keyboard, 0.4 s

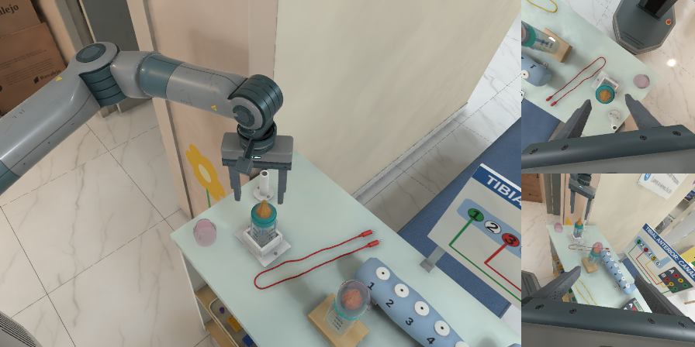R 208 523 3, 16 58 79, 95 -30 2, 128. L 12 674 472, 4 100 -1, -99 4 10, 80. Base. Camera 878, 2 79 62, 100 -2 0

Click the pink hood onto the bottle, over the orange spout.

L> a48 r7 w8 k5 q14 l7
